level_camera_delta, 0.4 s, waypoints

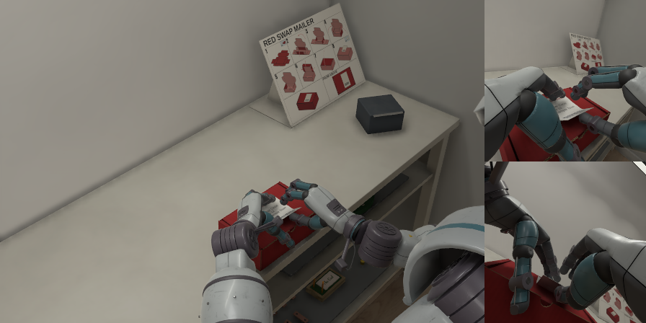R 125 1042 1190, -57 58 59, -41 -82 41, 25, tips 24 35 153, 30 81 155, 6 81 154. L 89 1071 1177, 59 69 42, 36 24 -90, 119, tips 21 13 152, 30 -125 155, 5 -132 154. Base. Camera 1154, 0 60 80, 100 0 0

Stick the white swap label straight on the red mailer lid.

R499505503479500479502t496498501i500500500m500500500 L499509499494499498498t500500500i500496499m492508501 B500500500
